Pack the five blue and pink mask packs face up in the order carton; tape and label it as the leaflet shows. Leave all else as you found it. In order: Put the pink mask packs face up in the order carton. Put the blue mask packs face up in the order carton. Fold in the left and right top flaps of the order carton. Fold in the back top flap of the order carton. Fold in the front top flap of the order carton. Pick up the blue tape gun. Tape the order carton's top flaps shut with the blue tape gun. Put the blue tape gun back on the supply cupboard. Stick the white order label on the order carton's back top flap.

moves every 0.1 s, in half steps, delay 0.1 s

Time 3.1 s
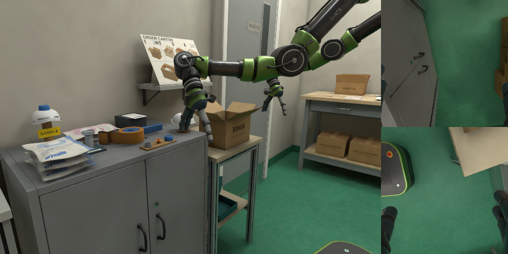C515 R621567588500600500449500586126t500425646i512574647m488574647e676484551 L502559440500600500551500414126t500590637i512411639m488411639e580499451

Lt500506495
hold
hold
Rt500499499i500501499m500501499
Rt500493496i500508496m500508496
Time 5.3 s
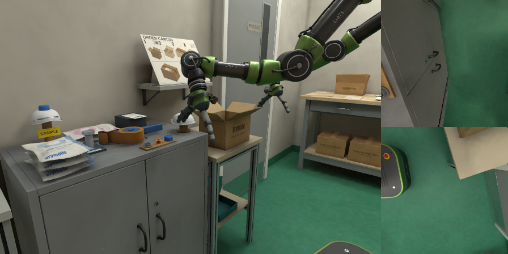C515 R620566590496600501446497584126t500400629i512600630m488600630e677485551 L502560449489599508553513416126t500602628i512399630m488399630e585503453

hold
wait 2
L505496498
hold
hold
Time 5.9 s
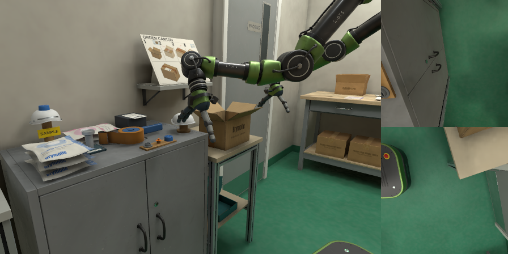C515 R620566590496600501446497584126t500400629i512600630m488600630e678485551 L502560449488599508553513416126t500602628i512399630m488399630e586503452

hold
hold
R487488518506496514500t500506504i500495503m500495503 L490490524506502519500t500496502i500506503m500506503
R469480536511488528500 L477482554513502536500
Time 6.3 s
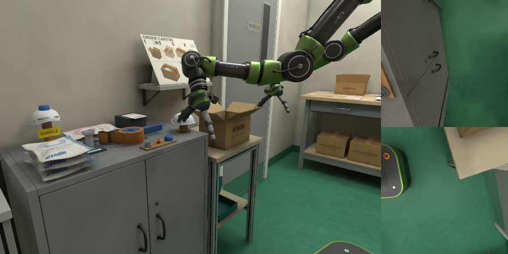C515 R620566590495600501446497584126t500400629i512600630m488600630e678485551 L502559449488599508553513416126t500601628i512399630m488399630e586503452

R453468553517478542500i500495503m500495503 L478472597519500552500t500496503i500506503m500505503
R450460560521466551500t500505504i500495503m500495503 L490462630522498558500t500498502i500502501m500502501
R455454558524456555500t500504503i500495503m500495503 L507458649522496558500t500498501
R464452549527446554500i500495503m500495503 L519454658523494552500i500499500
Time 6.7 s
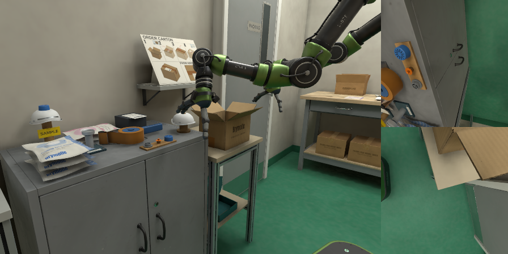C515 R612561598472596508439476575126t500407634i512594634m488594634e680488551 L498555465462591517546535419126t500597632i512407634m488406633e594508455

R475446537528440550500t500506504i500495503m500495503 L530450658525490544500
R486442527530434547500t500501500i500498501m500498501 L536444655527488536500m500499500
R500436518533432541500 L542442651529486528500
R512430511533428537500 L548438650531484522500
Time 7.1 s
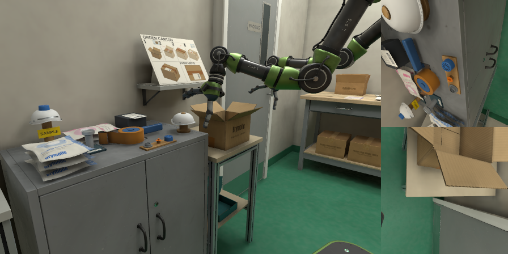C515 R607553605444583507428447546126t500411636i512589637m488589637e687494549 L502547491440576525540556427126t500595632i512406634m488406634e607513459

R527426505536428531500 L553438648534484517500
R535422502537426525500t500499500 L558436646536482514500
R542424497537426519500 L565434643538482513500
R546430494536430514500 L567436637539482511500
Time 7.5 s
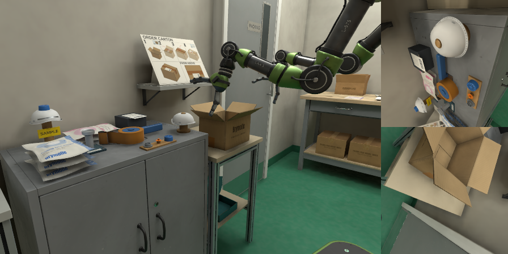C515 R610540606430571497429430503126t500409635i512589636m488589636e694501546 L510537515430564532540572443126t500595632i512406634m488405634e612515464

R542444492531440509500 L560446616534486508500
R535456493524454505500 L548458587527490505500
R523474494517472502500 L529474553517494502500
R512486495509486500500
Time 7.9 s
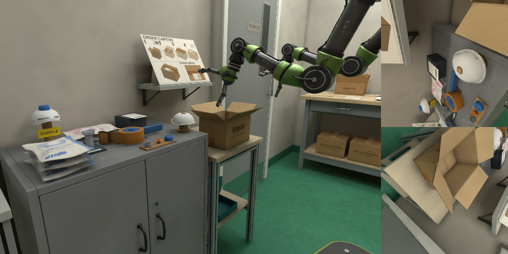C515 R616531605429569485437429469126t500409635i512589636m488589636e699504545 L520528534425555536541582460126t500595632i512406634m488405634e616515468

R505494498
hold
hold
hold
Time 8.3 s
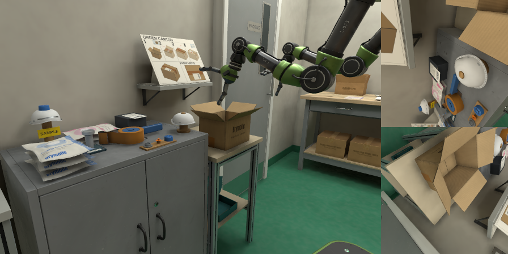C515 R617531604430570485438430465126t500409635i512589636m488589636e699504544 L520527536425554537541583463126t500595632i512406634m488405634e616515469

hold
hold
R504496497
hold
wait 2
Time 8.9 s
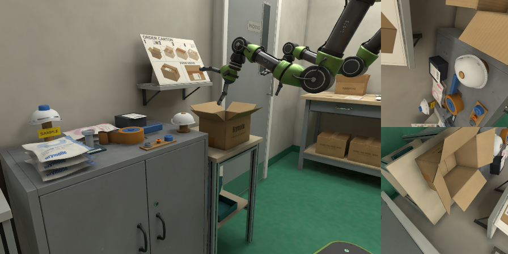C515 R617530604430570485438430465126t500409635i512589636m488589636e700504544 L520527536425554537541583463126t500595632i512406634m488405634e616515468

hold
B501503502
B504508504
B506514507
B509520510
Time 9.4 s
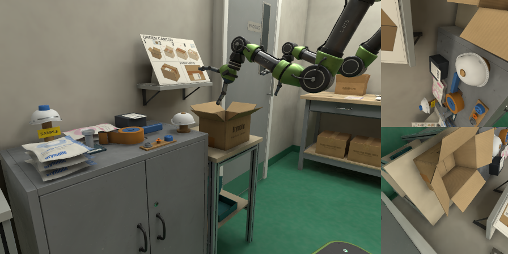C515 R614530604430570484438430464126t500409635i512589636m488589636e697504544 L518527534424554537541583463126t500595632i512406634m488405634e614515468

B511526513
B513531516
B515536519
B518541521
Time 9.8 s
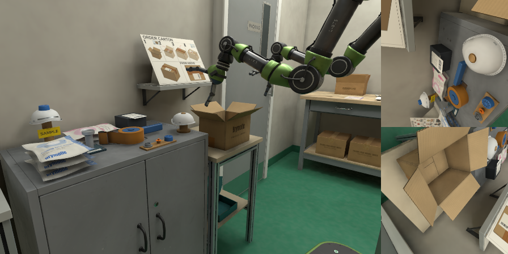C515 R595530598431570481440430462126t500409635i512589636m488589636e683504543 L502527525423554533543583465126t500595632i512406634m488405634e603515463

B519545523
B521549526
B522553528
B524557530
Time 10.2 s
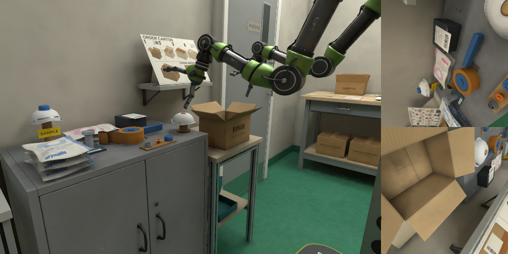C515 R564530587432570476443430457126t500409635i512589636m488589636e657504538 L476527507420554528545583468126t500595632i512406634m488405634e582515454

B525561531
B526563532
B527565533
B527567535
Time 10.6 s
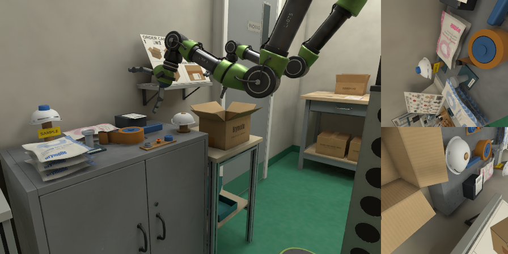C515 R524530569435570470447430452126t500409635i512589636m488589636e622504530 L445527481418554520548583473126t500595632i512406634m488405634e556515438

B528568535
R503498497 B528568535
B528569536
B528569536
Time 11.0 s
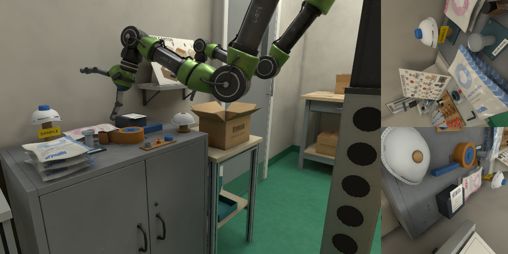C515 R482530545439570463452430447126t500409635i512589636m488589636e584504516 L412527449417554511551583478126t500595632i512406634m488405634e528515418

B528567535
B527565534
B526564533
B525562531
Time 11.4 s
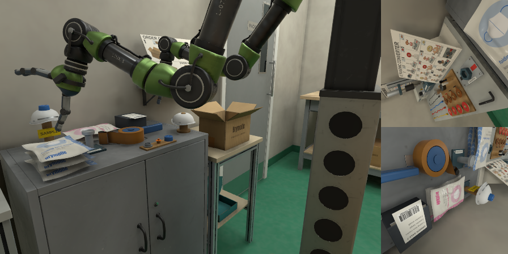C515 R443530517443570457458430442126t500409635i512589636m488589636e548504499 L384527414416554503553583483126t500595632i512406634m488405634e502515396

B524559530
B523555529
B522551527
B520547524
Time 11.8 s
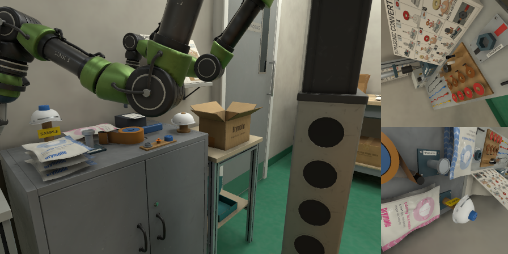C515 R413530489447570452463430438126t500409635i512589636m488589636e518504480 L363527381416554495554583488126t500595632i512406634m488405634e482515373

B518543522
B516538520
B514533517
B512527514
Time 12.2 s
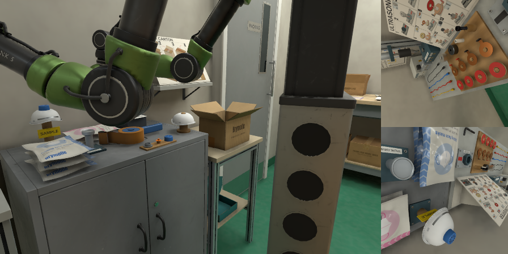C515 R392530468450570449467430436126t500409635i512589636m488589636e497504465 L349527357417554490555583492126t500595632i512406634m488405634e468515356

B510522512
B507517509
B505511505
B502505502
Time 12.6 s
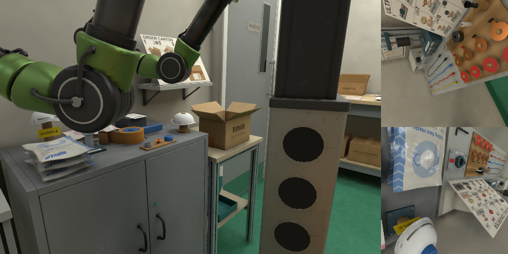C515 R383530457452570447469430435126t500409635i512589636m488589636e486504456 L343527345417554487555583493126t500595632i512406634m488405634e461515346

hold
hold
hold
hold
